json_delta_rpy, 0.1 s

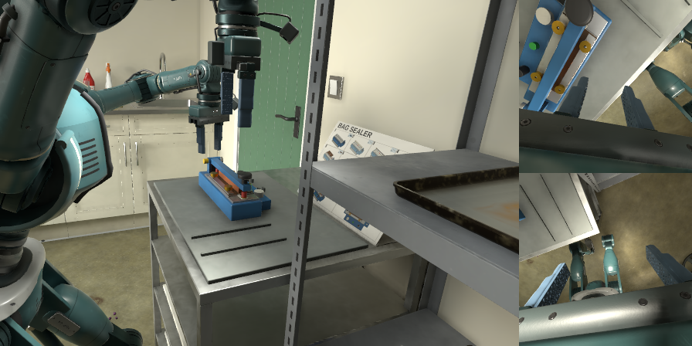R 379 -173 384, 0 0 -100, 0 -100 0, 110. L 413 226 220, 1 -1 -100, -86 -50 -1, 49. Base. Camera 224 -765 481, 31 90 -31, 95 -31 5

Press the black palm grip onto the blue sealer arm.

{"left": {"position": {"x": -0.9, "y": 0.5, "z": 0.3}}}
